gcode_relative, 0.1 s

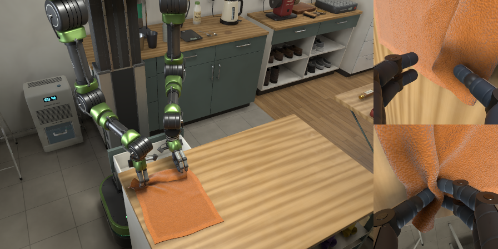R 422 -97 841, 20 0 -98, 98 -1 20, 3, tips 0 -10 145, 12 10 147, -12 10 146. L 433 92 852, 67 0 -74, -74 1 -67, 44, tips 0 31 146, 12 -30 147, -12 -30 147. Base. Camera 1314 -364 1901, -69 37 -62, 46 89 2

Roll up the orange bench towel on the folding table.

T1 G91 G1 X0.0 Y0.0 Z0.0 A0.0 B0.0 C0.0 S2.0
T2 G91 G1 X0.0 Y0.0 Z0.0 A0.0 B0.0 C0.0 S44.0
